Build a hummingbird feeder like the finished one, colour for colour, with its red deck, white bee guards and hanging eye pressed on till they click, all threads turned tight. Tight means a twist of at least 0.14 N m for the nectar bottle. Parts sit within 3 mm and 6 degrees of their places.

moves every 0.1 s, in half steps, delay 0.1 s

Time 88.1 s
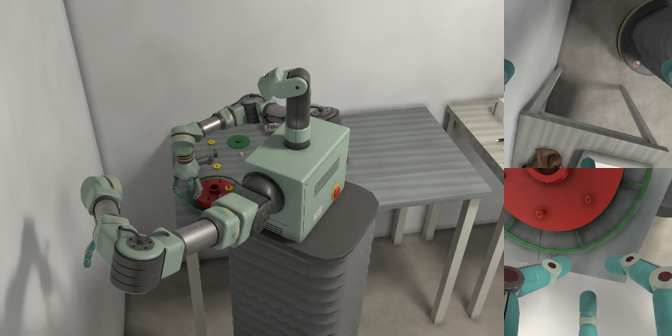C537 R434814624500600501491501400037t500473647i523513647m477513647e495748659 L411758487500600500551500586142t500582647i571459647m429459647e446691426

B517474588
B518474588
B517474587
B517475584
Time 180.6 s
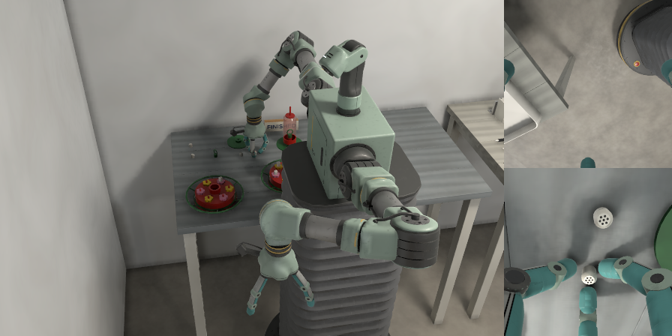C537 R496833713501600500521500598025t500479646i518510646m482511646e539720723 L510758464500600500485500599142t500582647i571459647m429459647e575691439

Rt500504500i496498500m503498500
Rt500504500i496498500m504498500
Rt500504500i496498500m504498500
Rt500504500i496497500m504498500
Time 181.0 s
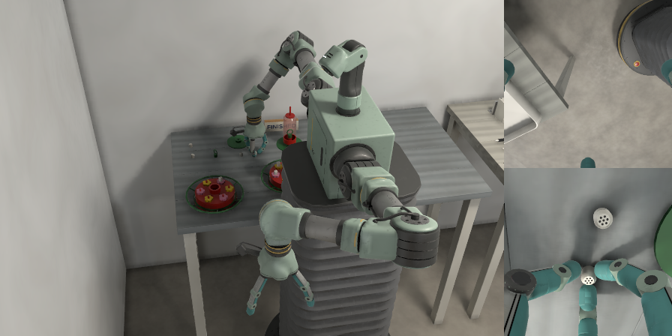C537 R496833713501600500521500598016t500484646i513508647m486508646e539720723 L510758464500600500485500599142t500582647i571459647m429459647e575691439

Rt500504500i496498500m504498500
Rt500501499i497498498m502499499
Rt500504498i493496496m506496497
Rt500506497i492495495m508495495
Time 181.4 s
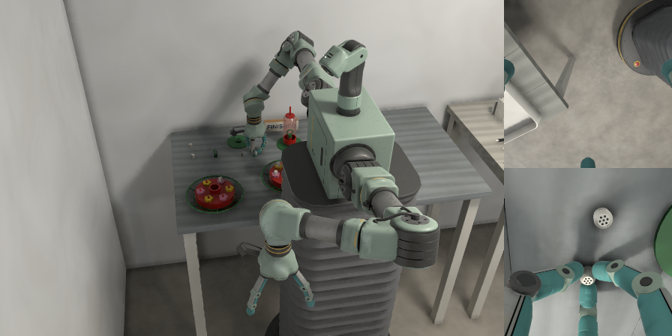C537 R496833713501600500521500598012t500486647i512507647m487508647e539720723 L510758464500600500485500599142t500582647i571459647m429459647e575691439

R501496498t500506497
R501488498i493496496m507496496
R501474496
R497458485500496500500
